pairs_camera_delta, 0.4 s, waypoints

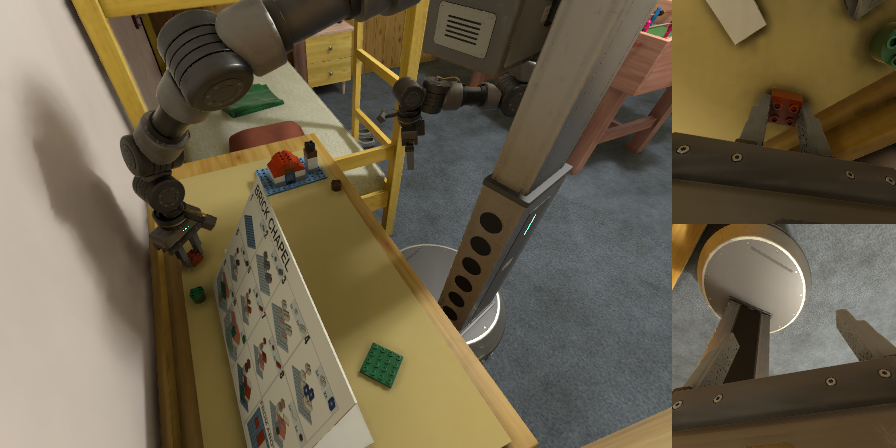R 242 -225 1107, 19 68 71, 14 -73 67, 110. L -344 77 818, 1 70 72, -42 65 -63, 30. Base. Camera 665, -1 -69 -72

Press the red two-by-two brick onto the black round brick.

R: position x=+0 y=+0 z=+0 | L: position x=+7 y=-19 z=-7 rotation rx=+0.0 ry=+2.5 rz=+2.5 grip=-30 | base forward=+0 left=+0 turn_left=+0.0
